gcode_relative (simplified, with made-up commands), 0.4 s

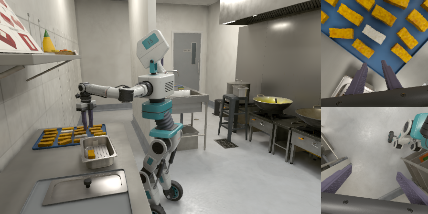R 233 -452 423, 0 0 -100, 0 100 0, 128. L 278 548 105, 0 0 -100, -2 -100 0, 40. Base. Camera -719 1567 555, 41 -88 -23, -91 -42 -1

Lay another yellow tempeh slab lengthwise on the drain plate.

T2 G91 G1 X20.4 Y15.4 Z-9.2 A0.2 B0.4 C15.5 S40.3
